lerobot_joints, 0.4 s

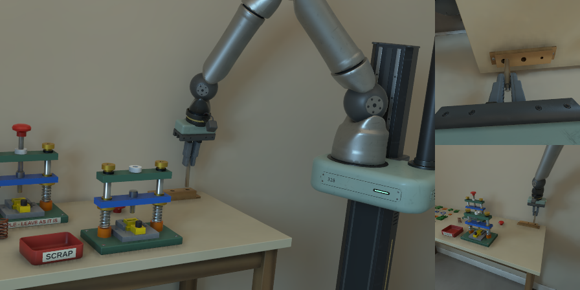R joints 41 34 -18 120 1 21 54, 262 -408 911, -8 -19 -98, 93 -36 0, 11. Torso joints 579. Base. Camera 1640 654 1304, -80 -56 -19, -59 80 9
{"j1.pos": 41.3, "j2.pos": 33.8, "j3.pos": -18.4, "j4.pos": 119.8, "j5.pos": 0.9, "j6.pos": 21.1, "j7.pos": 53.9, "grip.pos": 10, "t1.pos": 579.2, "forward.pos": 0.0, "left.pos": 0.0, "turn_left.pos": 0.0}

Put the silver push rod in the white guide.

{"j1.pos": 31.1, "j2.pos": 30.5, "j3.pos": -19.8, "j4.pos": 114.7, "j5.pos": -1.6, "j6.pos": 31.1, "j7.pos": 64.3, "grip.pos": 0, "t1.pos": 580.0, "forward.pos": 0.0, "left.pos": 0.0, "turn_left.pos": 0.0}
